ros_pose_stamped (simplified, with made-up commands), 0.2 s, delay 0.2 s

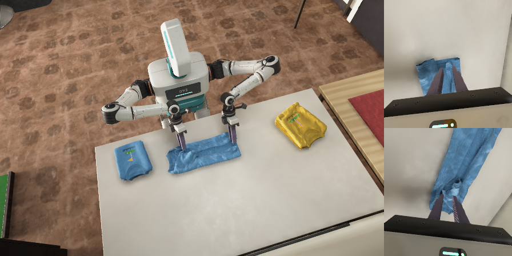R 402 -85 82, 42 0 -91, 88 26 40, 28. L 441 205 67, 49 1 -87, 87 8 49, 28. Base. Camera 1013 -99 1344, -49 7 -87, 26 96 -7
right_pose: {position: {x: 0.4021, y: -0.0849, z: 0.0821}, orientation: {x: 0.594, y: 0.776, z: 0.129, w: 0.172}}
right_gripper: {position: 0.0280}
left_pose: {position: {x: 0.4409, y: 0.2049, z: 0.0666}, orientation: {x: 0.656, y: 0.710, z: 0.176, w: 0.184}}
left_gripper: {position: 0.0279}
base: {forward: 0.0000, left: 0.0000, turn_left: 0.000}

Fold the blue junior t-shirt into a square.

right_pose: {position: {x: 0.4250, y: -0.0791, z: 0.0878}, orientation: {x: 0.695, y: 0.691, z: 0.118, w: 0.160}}
right_gripper: {position: 0.0320}
left_pose: {position: {x: 0.4405, y: 0.1960, z: 0.0732}, orientation: {x: 0.609, y: 0.758, z: 0.155, w: 0.175}}
left_gripper: {position: 0.0303}
base: {forward: 0.0001, left: 0.0000, turn_left: 0.000}
